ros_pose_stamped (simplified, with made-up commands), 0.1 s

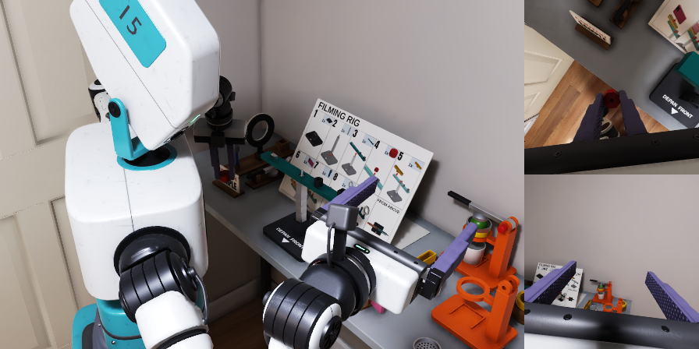R 382 -349 541, 80 59 -7, 58 -81 -11, 128. L 285 426 158, 6 14 -99, 92 -40 0, 28. Base. Camera 32 -885 976, 22 82 -53, 96 -27 -2
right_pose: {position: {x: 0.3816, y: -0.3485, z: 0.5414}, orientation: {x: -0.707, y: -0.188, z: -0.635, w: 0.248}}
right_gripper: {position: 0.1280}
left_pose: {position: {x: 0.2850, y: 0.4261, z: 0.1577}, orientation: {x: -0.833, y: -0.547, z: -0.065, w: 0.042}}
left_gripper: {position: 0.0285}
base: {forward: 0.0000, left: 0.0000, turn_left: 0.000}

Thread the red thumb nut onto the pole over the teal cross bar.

right_pose: {position: {x: 0.3813, y: -0.3486, z: 0.5416}, orientation: {x: -0.707, y: -0.188, z: -0.635, w: 0.248}}
left_pose: {position: {x: 0.3039, y: 0.3778, z: 0.1940}, orientation: {x: -0.799, y: -0.598, z: -0.044, w: 0.030}}
left_gripper: {position: 0.0013}
